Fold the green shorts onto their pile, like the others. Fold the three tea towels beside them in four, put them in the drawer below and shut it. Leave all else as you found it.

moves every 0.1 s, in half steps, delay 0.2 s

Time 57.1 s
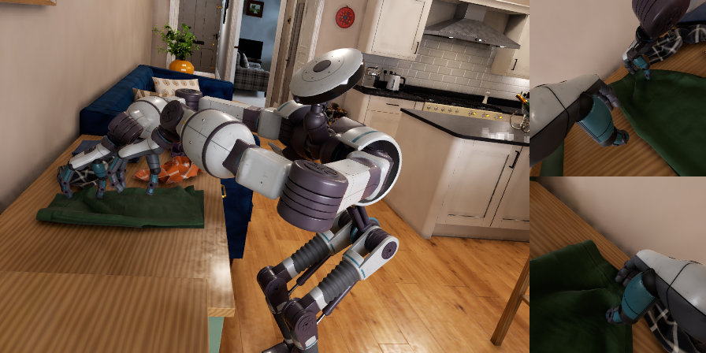C521 R372648545498600499405498468074t521511653i530606654m506605654e430587666 L423618509498600500600502494060t521482654i530402655m506402654e532571425

R493502496i500506500
R493502496m500503500
R495502497
R494504499
R494502499
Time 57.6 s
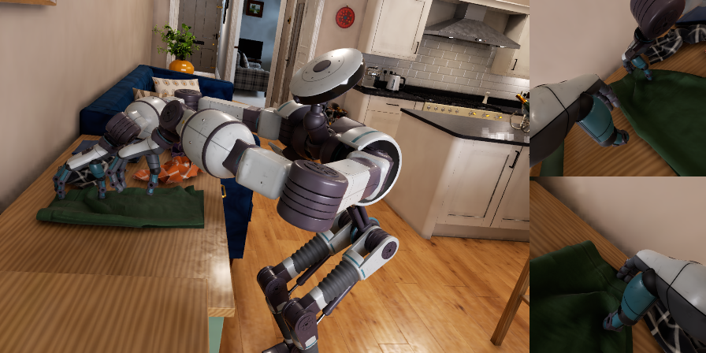C521 R371648544498600499405498468097t521499653i530616654m506617654e430587665 L423618509498600500600502494060t521482654i530402655m506402654e532571425

R494502499
R495502497
R493502496t501501500
R494502499
Rt501502500
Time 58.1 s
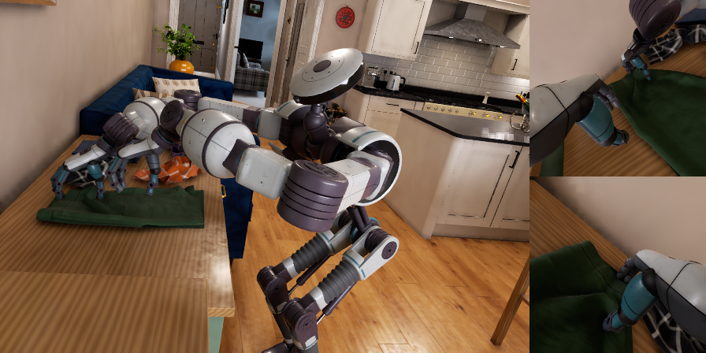C521 R369649544498600499405498468098t521498653i530616654m506617654e429588664 L423618509498600500600502494060t521482654i530402655m506402654e532571425

R500502500
hold
Rt500502500
hold
Rt500503501
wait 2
R500496500i500498500m500499500
R498492499t500505500i500494500m500495500
R498486499t500508500i500491500m500492500
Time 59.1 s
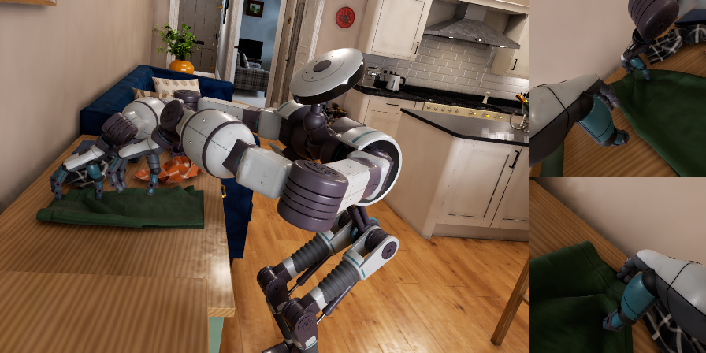C521 R369648544498600499405498468095t522500654i530615654m506616654e429588664 L423618509498600500600502494060t521482654i530402655m506402654e532571425

R500482500t500510499i500490500m500490500
R500480500497500501500t500510499i500490500m500489500
R500482500t500510500i500494500m500489500
R504490502t499504500i500495500m500495500
R507496504t500504500i500496500m500496500
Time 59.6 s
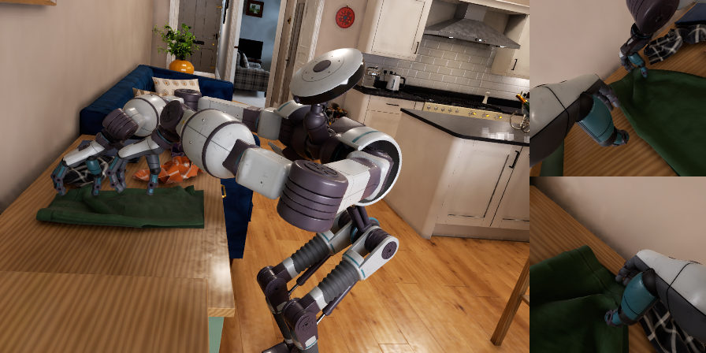C521 R369644544497600498405497468069t522513653i530602654m506602654e429587665 L423618509498600500600502494060t521482654i530402655m506402654e532571425

R513500505t500503500
R517500506t501511499i500492499m500495499
R515500505t499500500i500499500m500499500
R512500504t500499500
hold
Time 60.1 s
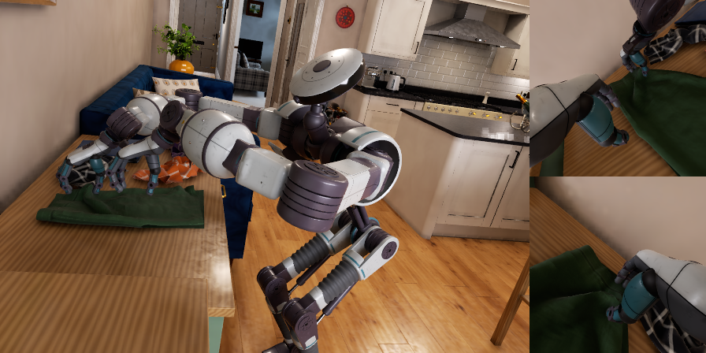C521 R372644545497600498405497468054t522521653i530595654m506597654e430587667 L423618509498600500600502494060t521482654i530402655m506402654e532571425

Rt500499500m500501500
R500500500
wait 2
R500502500
R500510500
R502518501
R502522501503500499500
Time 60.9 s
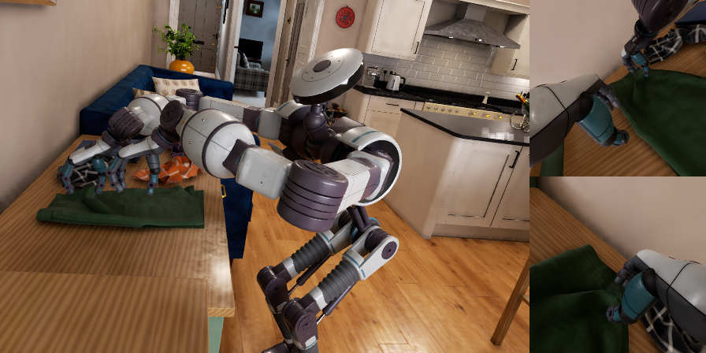C521 R373644545497600498405497468060t522518653i530598654m506598654e430587667 L423618509498600500600502494060t521482654i530402655m506402654e532571425

R500520500
R500520500
R502518501
R502514501
R500510500
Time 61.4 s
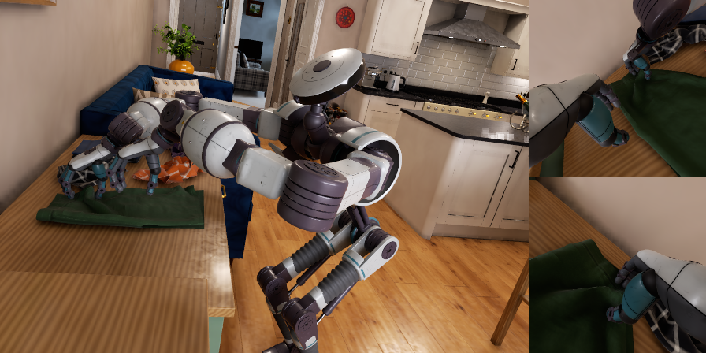C521 R373649545498600499405498468060t521518653i530598654m506598654e430589667 L423618509498600500600502494060t521482654i530402655m506402654e532571425

R500508500
R500506500t500499501
hold
hold
hold
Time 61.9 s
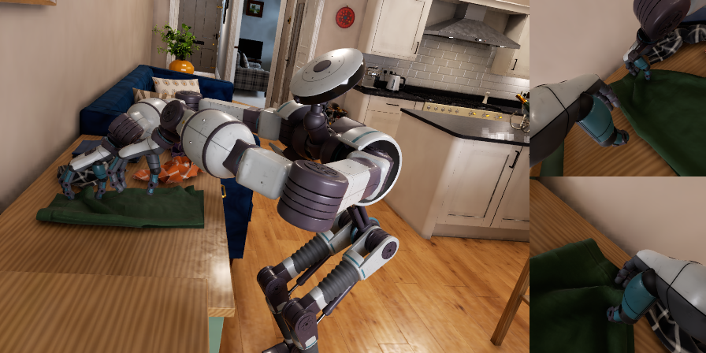C521 R373649545498600499405498468059t521518654i530598654m506598654e430589666 L424618509498600500600502494060t521482654i530402655m506402654e532571425

Rt500496500i500503501m500502501
R497506501t500492500i500507501m500507501
R496506500t501486499i500512500m500511500
R494504499t501482499i500515499m501516500
R495504497t501480498i500517498m501517499
R495504497t501483499i499514499m500515499
R494504499t500489499i500503500
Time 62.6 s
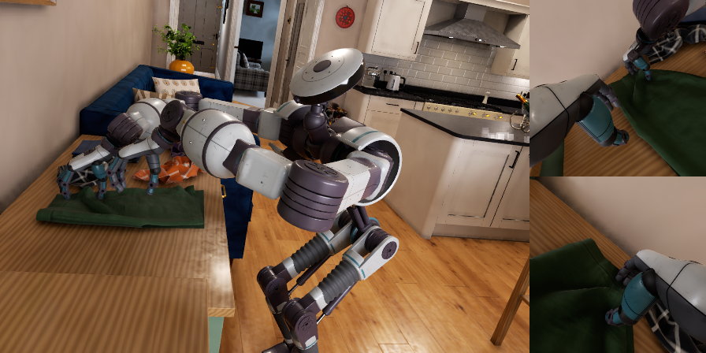C521 R372649545498600499405498468087t522505653i530612655m506611655e430589666 L423618509498600500600502494060t521482654i530402655m506402654e532571425

R494502499i500497501m500505500
R494504499t499511502i500491502m500496501
R494504499t500525502i500486502m500490501
R494502499t500537501i500480501m500486500
R494504499t501536499i500481500m500488500
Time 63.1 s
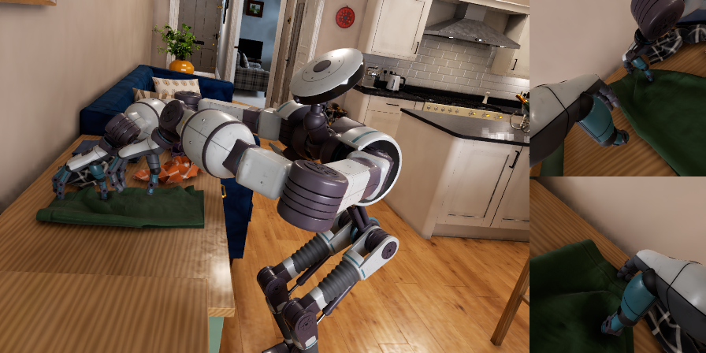C521 R371649545498600499405498468103t522495653i530616655m506621654e430589665 L423618509498600500600502494060t521482654i530402655m506402654e532571425

R494506499t501524497i500487498m500490499
R492506498t501516496i500487497m500486499
R492504498t500506498m500486499
Rt499500500i500495500m500491500
Rt499497501m500495500
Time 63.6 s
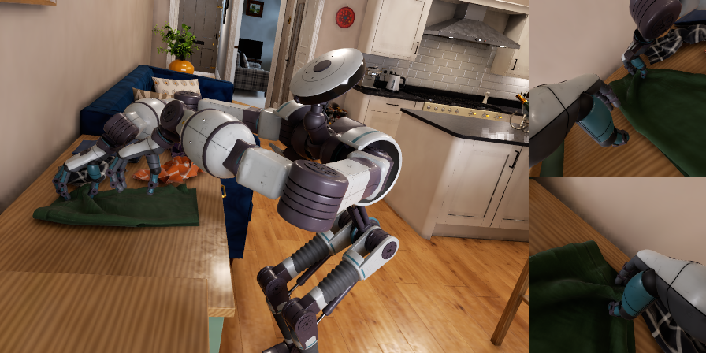C521 R369649544498600499405498468040t523534651i530589653m506598654e429590664 L423618509498600500600502494060t521482654i530402655m506402654e532571425

Rt499497501m500497501
hold
Rm500498500
Rm500498500
hold
Rt499495501i500503500m500501500
Rt499483502i500514502m499513501
Rt499470501i500527501m499524500
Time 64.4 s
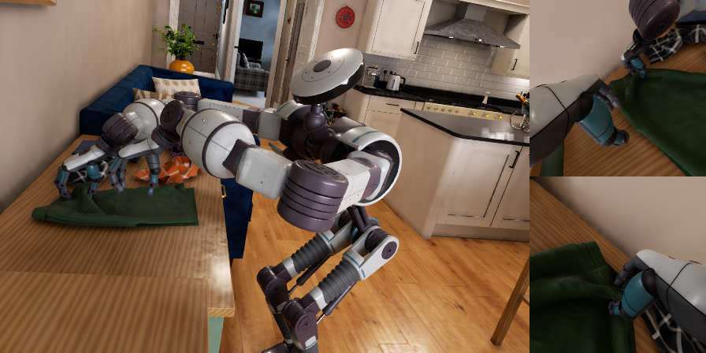C521 R369649544498600499405498468042t522529653i530590654m506593654e429590664 L423618509498600500600502494060t521482654i530402655m506402654e532571425

Rt499468500i500528500m500524500
Rt500472498i500522498m500517499
Rt500479497i500509498
Rt500485497i500502500
Ri500498500
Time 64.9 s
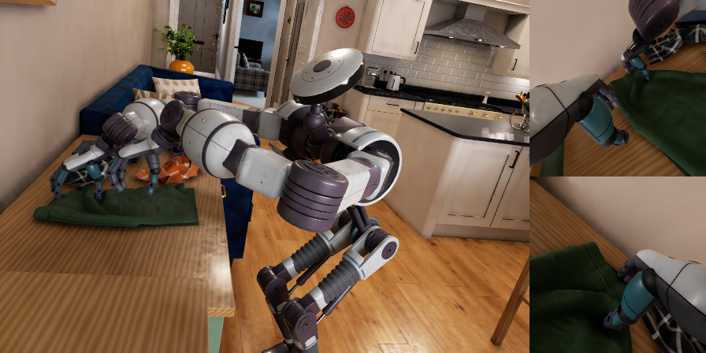C521 R369649544498600499405498468106t521495653i530622654m506620654e429590664 L423618509498600500600502494060t521482654i530402655m506402654e532571425

hold
Rt500499500
Rt500501500
Rt500502501
Rt500503501
Rt501504501
Rt501505501
Rt501506501
hold
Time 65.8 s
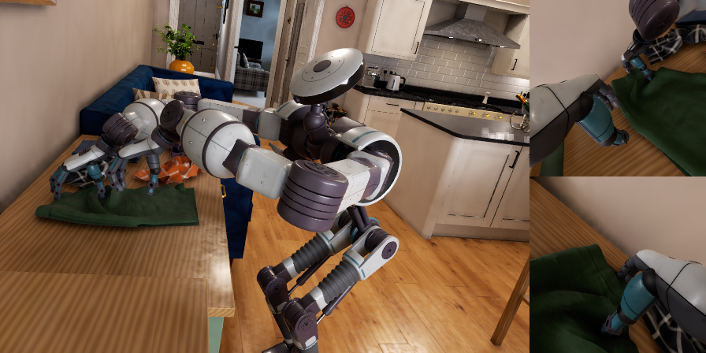C521 R369649544498600500405498468110t521490652i530620654m506621654e429590664 L423618509498600500600502494060t521482654i530402655m506402654e532571425

Rt500505501
Rt500505501
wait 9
R500488500 L497504501498500499500t500503500i500497500m500497500
R500472500 L495506502t500505500i500495500m500495500
R499452502500502500500t500501500 L492510503499498497500
R502444505501502498500t500499499 L491512504
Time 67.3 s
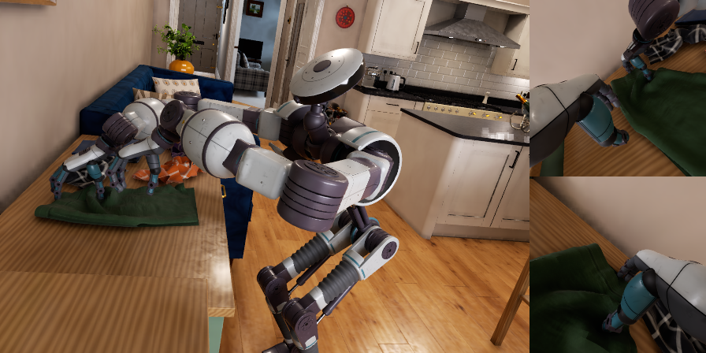C521 R369646544498600499405498468103t522497654i530620654m506621654e429589664 L423618510498600500600502494064t521484654i530400655m506399654e532571426

R512444513t500498499e505472512 L489518508501496498500
R526454524t500498500 L487522509501494498500
R546462541 L486524511500492500500
R564472555501502498500 L485528512498492499500
R572478561e531492567 L485526512500494500500
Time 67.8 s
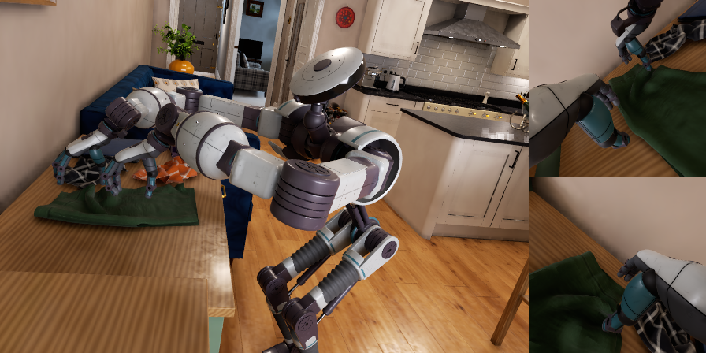C521 R375634549499600500405499468105t522495653i530620654m506621654e432584670 L420623511500600500600500499069t521487654i530397655m506397654e527573428

R576488558501502498500e533494564 L485526512500494500500
R575500551501504498500e531500558 L487530512500494500500
R569506546e530500551 L487528512499496502500e483506512
R562518540501504498500e526504542 L490532511500496500500
R554520534 L488522510
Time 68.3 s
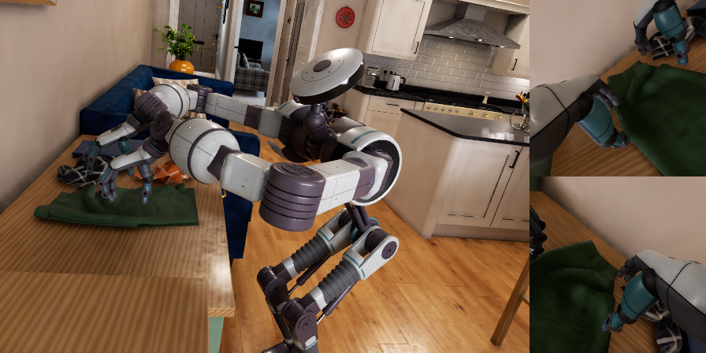C521 R392631562498600500404498471105t522495653i530620654m506621654e440583686 L416630514500600500600500504069t521487654i530397655m506397654e522576431

R544522524501502498500 L492524507500498500500
R529516517501502498500 L496514504499498502500
R514508507 L498506504
R505502503 L500502500
hold
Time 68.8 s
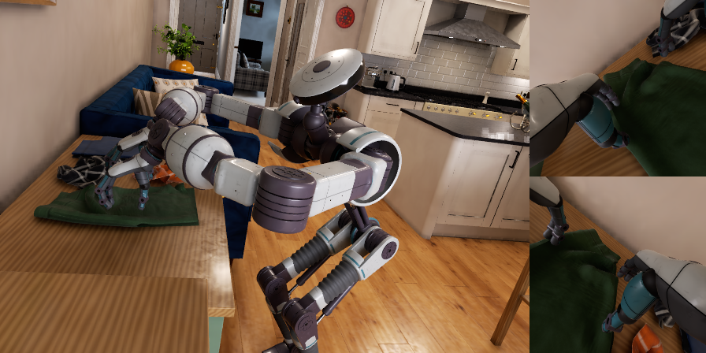C521 R403635569499600500404499473105t522495653i530620654m506621654e444585692 L414635516500600500600500506069t521487654i530397655m506397654e520579433

hold
R498504499t500501500i500498500m500498500 L498502499
R496508498t500504500i500494500m500494500 L497506501500498500500
R493514496500498500500t500508500i500491500m500491500 L496512500
R491518496500496500500t500510500i500490500m500489500 L496514500500498500500
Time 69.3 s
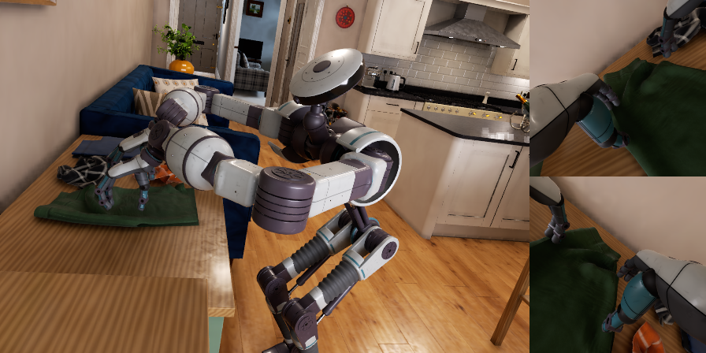C521 R403636569499600500404499473101t522497654i530618654m506619654e444585692 L414636516500600500600500507069t521487654i530397655m506397654e520579433

R492520494501496498500t500510499i500489500m500489500 L494518499501496498500
R490522493t500510499i500494500m500495500 L494520499
R490524493500496500500t500503500i500495500m500495500 L494522499500496500500
R490524493t500503500 L492520498e496504503
R490522493498496499500t500504500i500496500 L494518499500496500500
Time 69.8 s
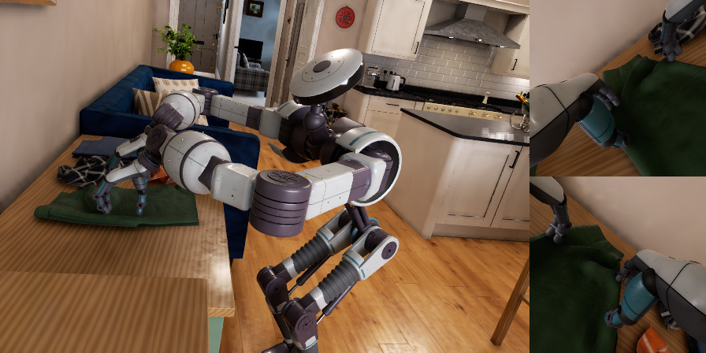C521 R401642568500600501405500470074t522510653i529604654m506605654e443587691 L412641516500600500600500510069t521487654i530397655m506397654e518582434

R491518496t500501500i500499500 L494514499
R495514497500498500500t499501500 L496514498500498500500
R496508496 L496508498
R497504496
L500502500
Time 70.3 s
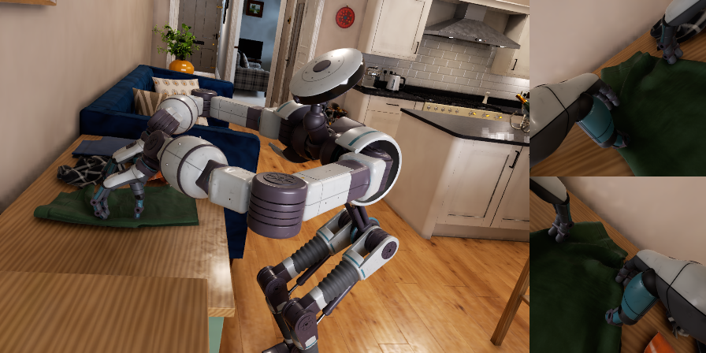C521 R399646566500600500405500468070t521513653i529602654m506604654e443588690 L411644516500600500599500512069t521487654i530397655m506397654e517583434

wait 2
R500502500
R502508501 L500506500500498500500
R502516501 L502514501
R502520501 L502518501
R500518500500498500500 L501516498
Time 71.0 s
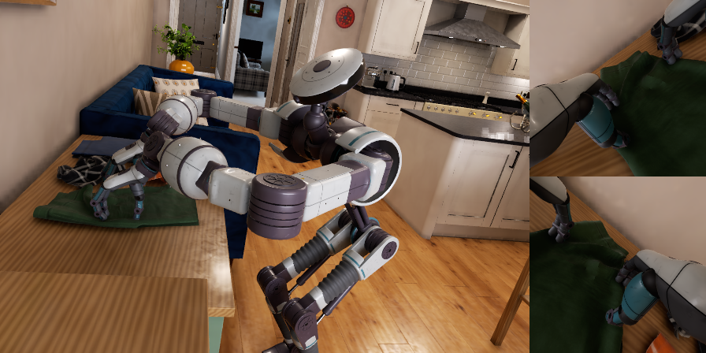C521 R399648566500600500405500468070t521513653i529602654m506604654e443589690 L411646516500600500599500512069t521487654i530397655m506397654e517584434

R500514500 L501512498
Rt501500500i501501500
hold
R498510499 Lt500501500
hold
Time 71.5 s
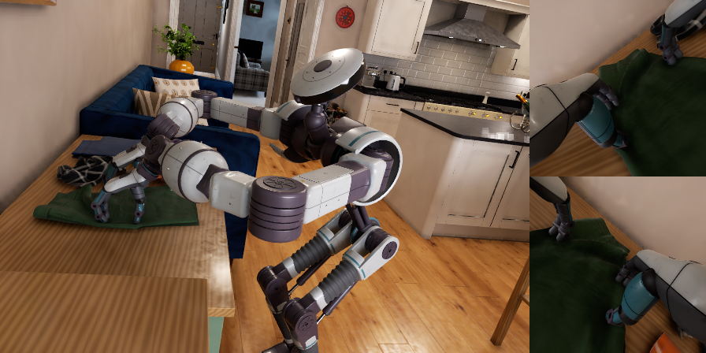C521 R399649567500600500405500468070t521513653i530603654m506604654e443590690 L412647516499600500599501512070t521487653i530397655m506397654e517585434

Lt500502499m499500501
Rt500500501 L498508499
Ri500501501
R500508500
hold
Rt500499500i501501500
Li500500499
Ri500499500m500498500 Lt500497501i500501500m500501501
Rt500503500i500496500m500495500 Lt500494501i500505500m500505500
Rt500504500i500495500 L501508498500500500500
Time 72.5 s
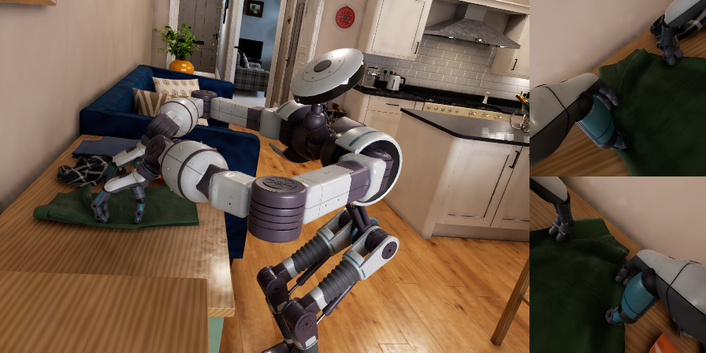C521 R399649567500600500405500468070t521513654i530603655m506603654e443590690 L411647516499600500599501512070t521487653i530397654m505397654e517585434

Rm500495500 Li500505500m500505500
Ri500495500m500495500 Lt500496500i500505500m500505500
Rt500504500i500495500m500495500 Li500505500m500505500
Rm500495500 L498510499t500496500i500505500m500505500
Ri500495500m500495500 Lt500495500i500505500m500505500
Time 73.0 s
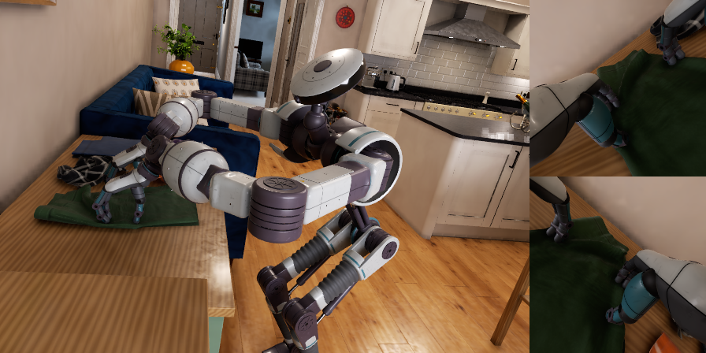C521 R399649567500600500405500467063t521515654i530600655m506596654e443590690 L412647516499600500599501512060t521484654i530404655m506403654e517585434

Rt500504500i500495500m500495500 Li500505500m500505500
Rt500505500i500495500m500495500 L499508497i500505500m500505500
Ri500494500m500495500 Lt500495500i500505500
Rt500505500m500495500 Lt500494500i500506500m500505501
Rt500505500i500494500m500495500 Li500506500
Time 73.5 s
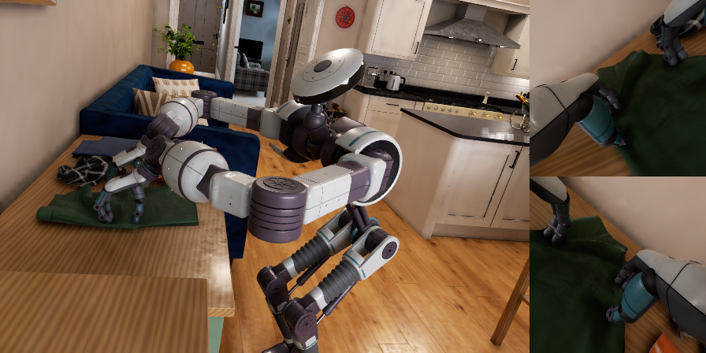C521 R399649567500600500405500467055t521517654i530597655m506589654e443590690 L412647516499600500599501512053t521482654i530409655m506409654e518585434

Rt500506500i500494500m500495500 L498510499t500493500i500506500m500505500
Rt500506499i500493499m500495500 Lt500493499i500507499m500506499
Rt500507499i500493499m500495500 L498508499t500493499i500507499m500506499
Rt500507500i500493500m500495500 Lt500493500i500507500m500505500
Rt500506500i500495500m500495500 Lt500494500m500505500
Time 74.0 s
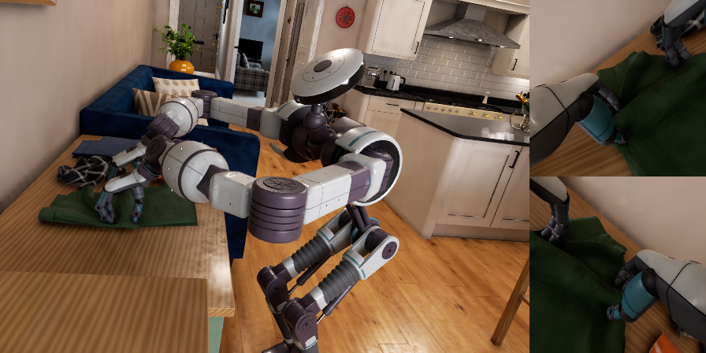C521 R399649566500600500405500467044t521522653i530591655m506581655e443590690 L412647516499600500599501512041t521477653i530417655m506416654e517585434

R500508500t500506500i500495500m500495500 L498510499t500494500i500506500m500504500
Rt500507500i500493500m500495500 Lt500493499i500507499m500505500
Rt500507500m500494500 L499508497t500492499i500508499m500505500
R498510499t500507500i500493500m500494500 Lm500505500
Rt500508499i500492499m500494499 Lt500494500i500506500m500505500
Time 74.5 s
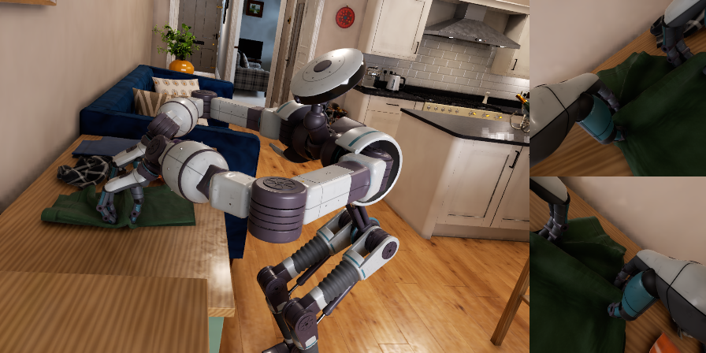C521 R399649566500600500405500467031t521528654i530585655m506574655e443590690 L412647516499600500599501512028t521472653i530424655m506422654e517585434

Rt500508499i500491499m500494499 L498510499t500494500i500506500m500505500
Rt500507499i500492499m500494499 Lt500494500i500507500m500505500
Ri500496499m500495500 Lt500497500i500508499m500505500
Rt500506500i500500499m500495501 Li500508499m500505500
Rt500501500m500495500 L501510498i500508499m500505500
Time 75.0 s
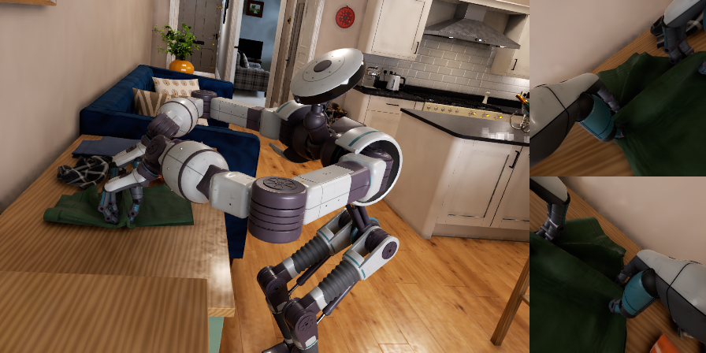C521 R399649566500600500405500467017t522534653i530578655m506565654e443590690 L411647516499600500599501512018t522468654i530431656m506428655e517585434

Rt501515496i500490497m500496497 Li500508499m500505500
Rt502529490i499480494m501492494 Lt500495499i500506498m500501499
Rt504539485i499474491m501489493 L498510499t501481496i499511496m500505498
Rt503533487i499481493 Lt502468490i499519491m501509495
L499508497t504459485i498525488m501513494
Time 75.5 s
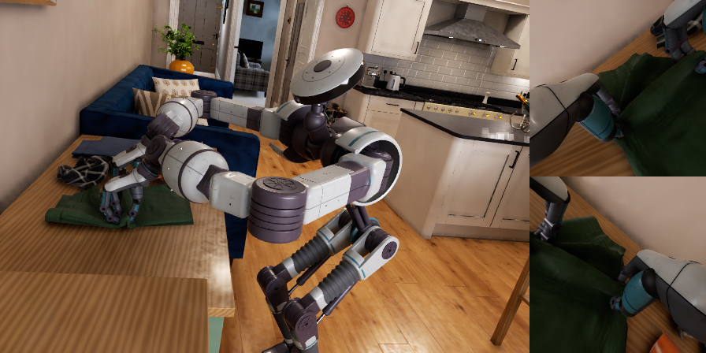C521 R399649566500600500406500467003t523542652i529568652m506563653e443590690 L412647516499600500599501512012t522467654i530437655m506432654e517585434

Rt503533487i500483493m502488495 Li500525488
Rt503533486i500481492m502487494
Rt503534486 Lt503463485i499526487m500509496
Rt503535486i501480492m503486494 Lt503462485m500510496
Rm504488494 Lm501510496
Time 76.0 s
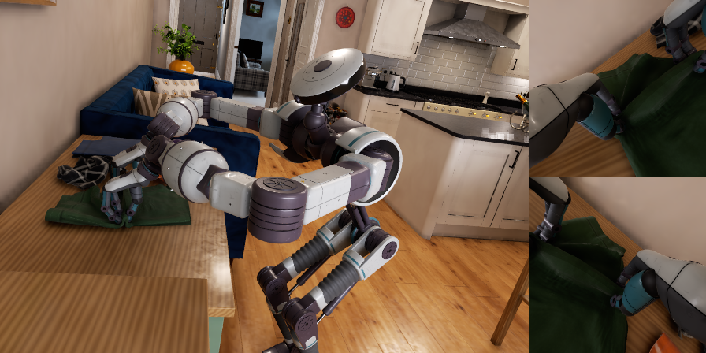C521 R400649566500600500406500467001t523542652i526567652m503561654e443590690 L412646516499600500599501512003t523461653i530438655m506438652e517585434

R497508501t503536485 L499508497t503461484
R500504500i497480491 L499502497m502510495
R500496500 L499494497
R498486499i493482492 L499484497
R498474499t500537484i490485493 L498474499
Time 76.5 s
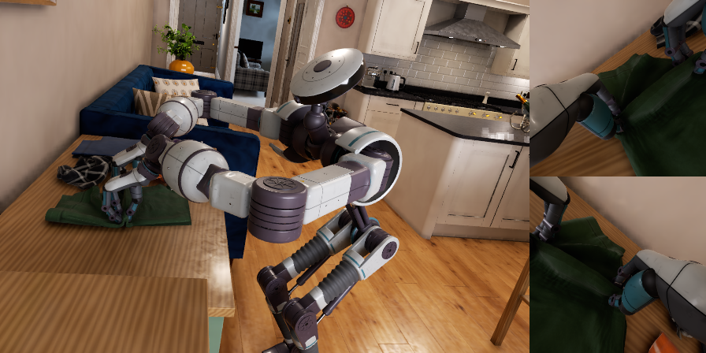C521 R399648566500600500405500467001t526542653i539563653m511562655e443589690 L412645516499600500599501512002t523461653i530438655m507439653e518585434

R500462500i493483492 L500464500
R501458503i499480490 L500460500
R500458500 L501460498e503474499
R500458500 L498460499e503474499
R500458500i495482491 L500460500e502472501
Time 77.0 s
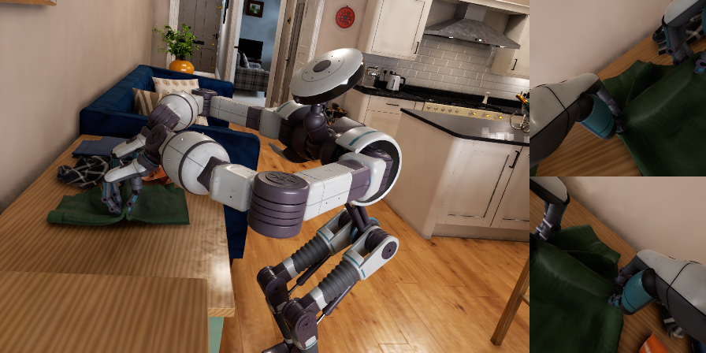C521 R399639566500600500405500467001t526542653i534565653m511561655e443587690 L412637516499600500599501512002t523461653i530438655m507439653e518581434

R500458500 L500460500
R500460500 L500460500
R500458500e500478500 L500460500
R500458500e500478500 L500462500
R500460500 L500462500
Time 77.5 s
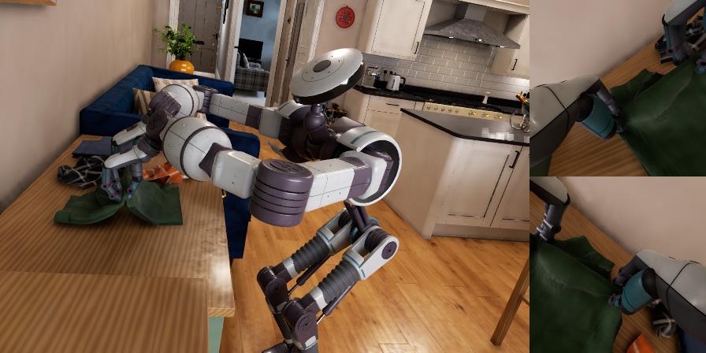C521 R399628566500600500405500467001t526542653i534565653m511561655e442583690 L411627516499600500599501512002t523461653i530438655m507438653e518575434

R500464500 L500466500
R500470500 L500470500
R502478501 L501478498
R500486500 L501486498
R500492500
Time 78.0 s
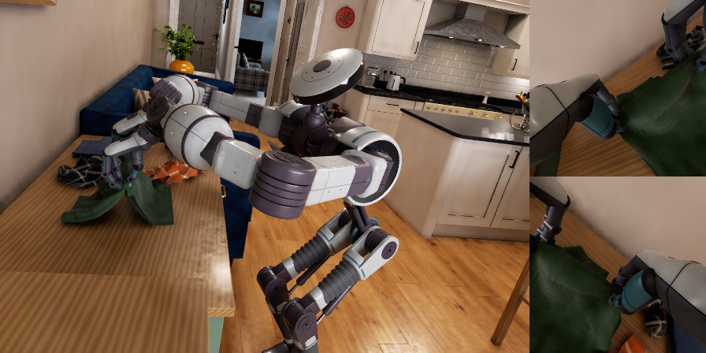C521 R399619566500600500405500467001t526542653i534565653m511561655e442580689 L411618516499600500599501512002t523461653i530438655m507438653e518571435

L500498500
hold
hold
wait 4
R497490501 L498490499500498500500
R496478500499498502500 L498478499499498502500
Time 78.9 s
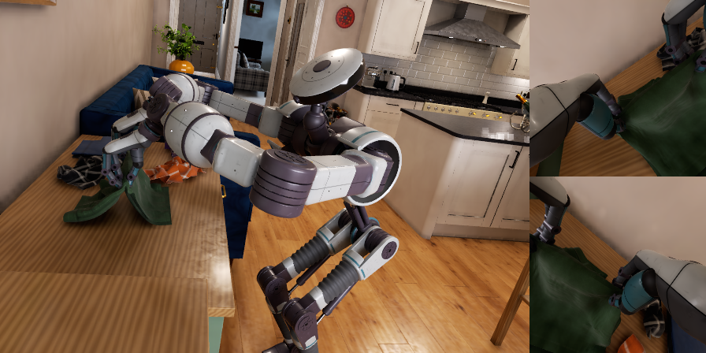C521 R399619566500600500405500467000t526542653i534565653m511561655e442580689 L411618516499600500599501512002t523461653i530438655m507438653e518571435

R495462497497496505500 L498464499498496504500e504478500
R493452496496496507500 L501452498499496506500e506470501
R489438495496494507500 L499440497498494508500e506468501
R487434494496494507500 L499436497498494508500e504468504
R486430493496494509500 L496432498498494508500e504468504
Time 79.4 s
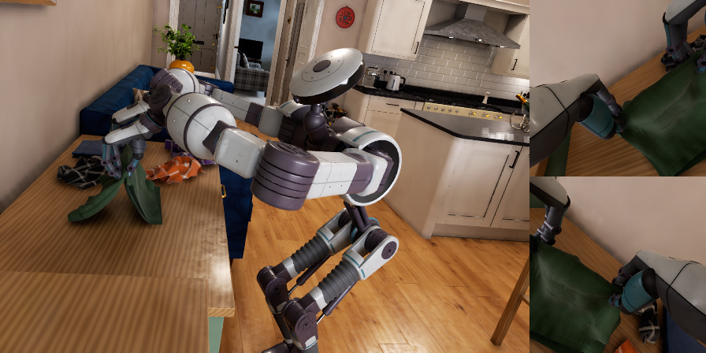C521 R397609565496600498407496465001t526542653i534565653m511561655e442578688 L411608515495600499599505516002t523461653i530438655m507438653e519565435

R486432493496492509500 L497432496498494508500e504468506
R484432492497492510500 L497432496498494508500e503466508
R485430490497494510500 L497430496498492508500e506466505
R487432491496492509500 L497432496497492510500e505466507
R484432492495490511500 L497434496497490510500e504466509
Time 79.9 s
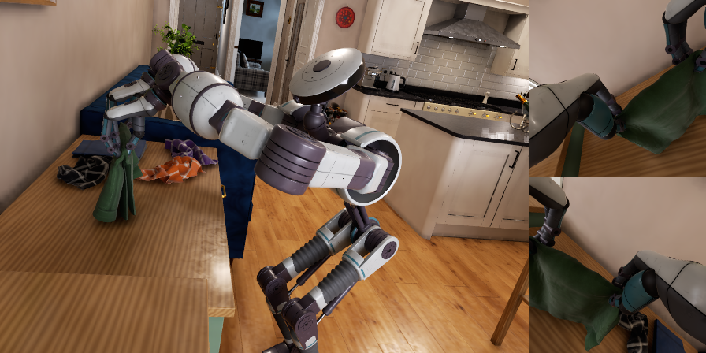C521 R393591563488599495410487459000t526543653i534565653m511561655e441572687 L410590515487599497597513521002t523461653i530438655m507438653e520556437

R482430491493490510500 L497430496496490512500e504464511
R483434489493490510500 L497432496496490512500e504466511
R483432489494490513500 L496434496496490512500e504466511
R483434489494490513500 L496436496496490512500e503466513
R483440489495492511500 L498440495495492511500e504470511
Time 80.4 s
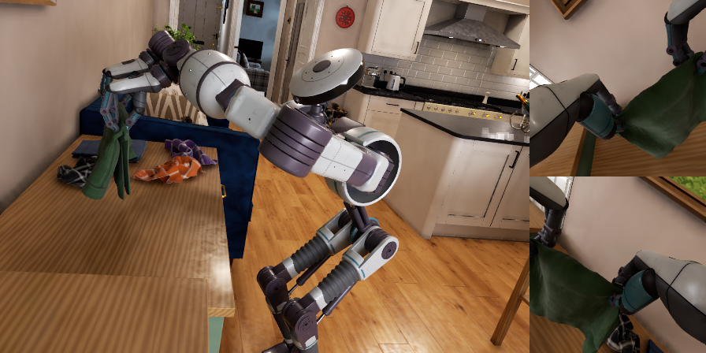C521 R387571560479597488416476451000t526543653i534565653m511561655e441569685 L408570513477597493592524530002t523460653i530438655m507438653e521548440

R484448492494492508500 L498448495496492509500e504474509
R487460494495494506500 L497460496496494507500
R493472496 L497474496498496504500
R496486498499498502500 L499486497499498502500
hold
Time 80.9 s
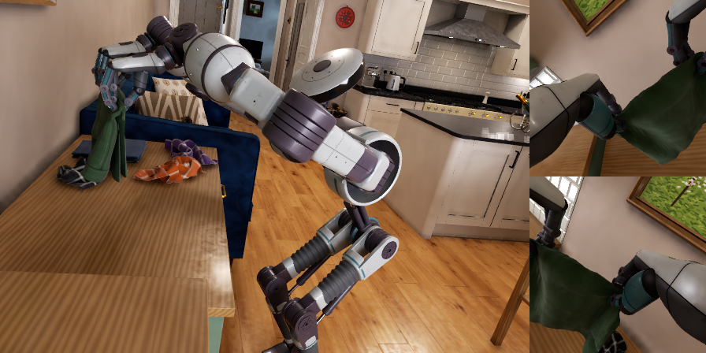C521 R384561558475595483420470448000t526543653i534565653m511561655e440566683 L408560512472595489589530534002t523460653i530438655m507438654e522542442

hold
R500500500
hold
hold
hold
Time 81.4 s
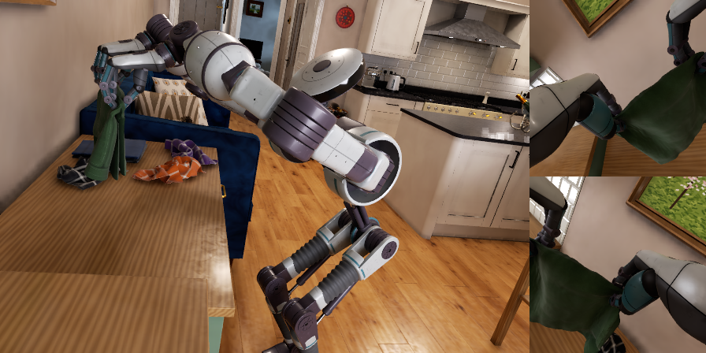C521 R384560557475595483420469448000t526543653i534565653m511561655e440566683 L408559512472595489589530535002t523460653i530438655m507438654e522541442

hold
hold
hold
hold
hold
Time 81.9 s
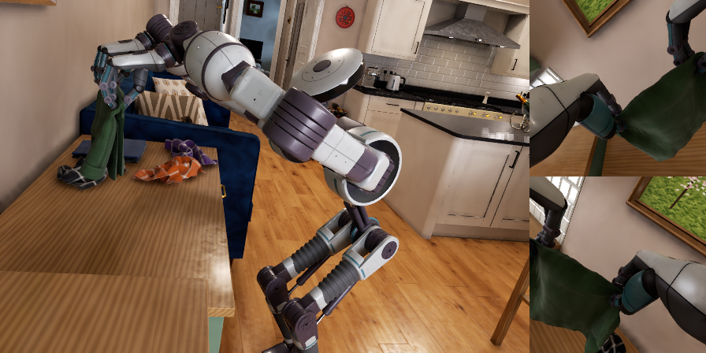C521 R384560557475595483420469448000t526543653i534565653m511561655e440566683 L408559512472595489589530535002t523460653i530438655m507438654e522541442

hold
hold
hold
hold
hold
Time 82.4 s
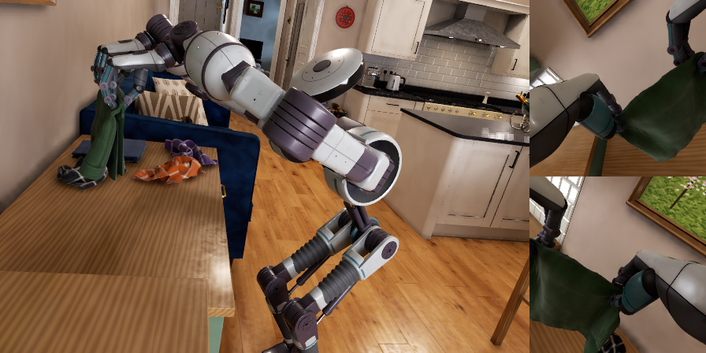C521 R384560557475595483420469448000t526543653i534565653m511561655e440566683 L408560512472595489589530535002t523460653i530438655m507438654e522541442

hold
hold
hold
hold
hold
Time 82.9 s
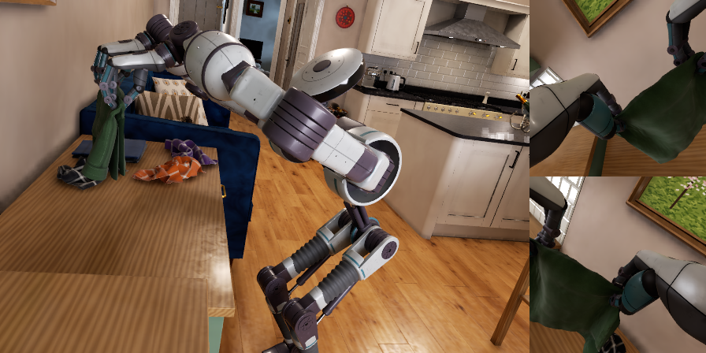C521 R384560557475595483420469448000t526543653i534565653m511561655e440566683 L408560512472595489589530535002t523460653i530438655m507438654e522541442

hold
hold
hold
hold
hold
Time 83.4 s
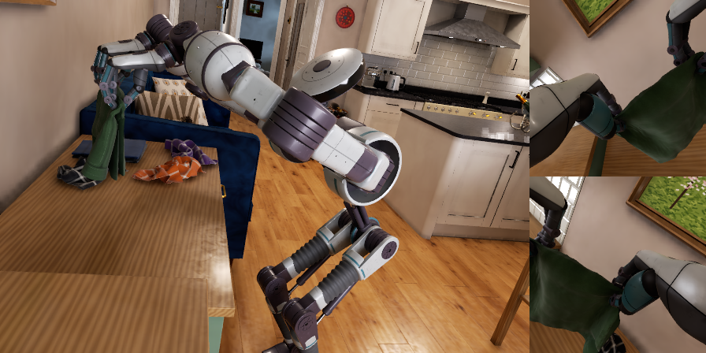C521 R384560557475595483420469448000t526543653i534565653m511561655e440566683 L408560512472595489589530535002t523460653i530438655m507438654e522541442

hold
hold
hold
hold
hold
